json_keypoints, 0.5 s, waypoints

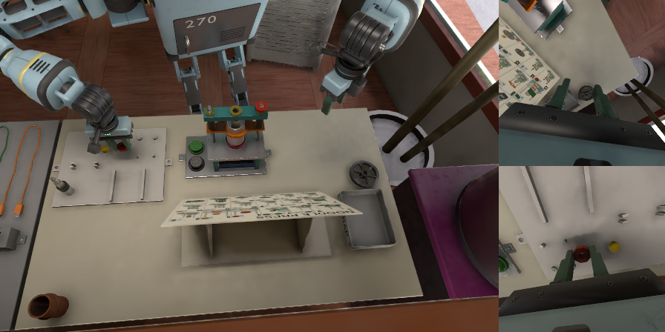R 331 -381 51, 0 0 -100, -23 -97 0, 29. L 509 184 253, 0 0 -100, -40 92 0, 44. Base. Camera 883 -199 866, -40 18 -90, 33 94 4
{"right": {"points": [330.8, -381.1, 171.3, 336.4, -357.5, 51.3, 325.2, -405.0, 51.3]}, "left": {"points": [508.6, 184.2, 373.0, 495.8, 213.5, 253.0, 521.3, 155.1, 252.9]}, "base": [0.0, 0.0, 0.000]}

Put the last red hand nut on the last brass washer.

{"right": {"points": [340.9, -351.3, 211.8, 348.1, -344.5, 91.8, 333.6, -358.4, 91.8]}, "left": {"points": [508.7, 184.0, 373.1, 495.9, 213.3, 253.2, 521.4, 154.9, 253.1]}, "base": [0.2, -0.1, 0.000]}
